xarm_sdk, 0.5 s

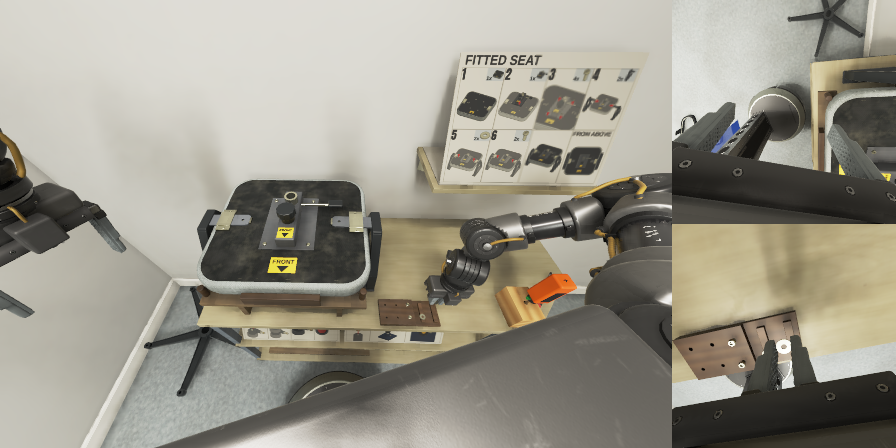R 300 -388 71, 0 1 -100, -28 -96 -1, 17. L 378 314 453, -11 13 -99, 81 -56 -16, 110. Base. Head -15 50. Camera 124 -20 753, 62 -17 -77, -26 -97 0
right.set_servo_cartesian([300.0, -387.9, 71.0, -179.6, -0.1, -16.2])
right.set_gripper_position(129)
left.set_servo_cartesian([377.7, 313.9, 452.6, -170.5, -2.2, 55.0])
left.set_gripper_position(850)
base.move(0.0, 0.0, 0.0)
head.move(-15.0, 50.0)

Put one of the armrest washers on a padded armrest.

right.set_servo_cartesian([348.7, -332.2, 172.7, -179.8, 0.1, -16.2])
right.set_gripper_position(0)
left.set_servo_cartesian([378.1, 314.1, 452.4, -170.5, -2.2, 55.0])
